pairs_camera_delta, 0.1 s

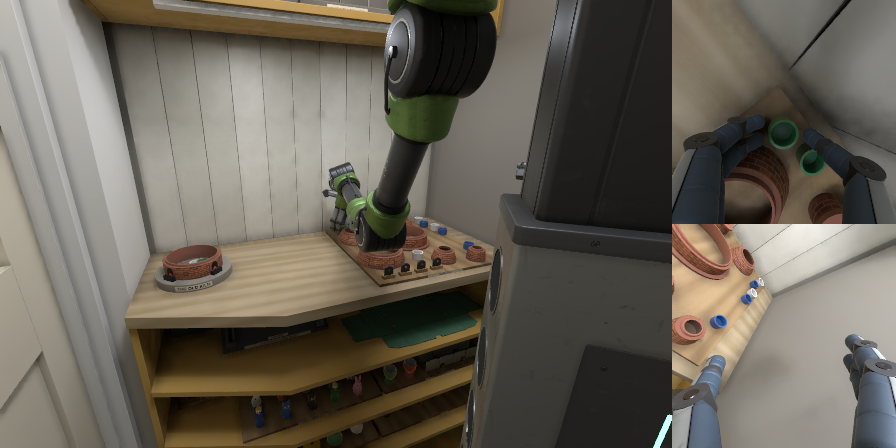R 503 -88 859, -3 3 100, 27 -96 4, 126, tips 0 -75 146, 12 74 147, -12 74 147. L 14 4 1183, -15 85 51, 39 -42 82, 42, tips 0 30 145, 12 -29 147, -12 -29 147. Base. Camera 1239, 0 -95 -32

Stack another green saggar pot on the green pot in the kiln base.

R: position x=+0 y=+0 z=+0 index index_x=+0 index_y=+0 index_z=+0 middle middle_x=+0 middle_y=+0 middle_z=+0 | L: position x=+0 y=+2 z=+1 rotation rx=-0.1 ry=-0.1 rz=+0.0 grip=+1 thumb thumb_x=+0 thumb_y=+0 thumb_z=+0 index index_x=+0 index_y=+0 index_z=+0 middle middle_x=+0 middle_y=+0 middle_z=+0 | base forward=+0 left=+0 turn_left=+0.0
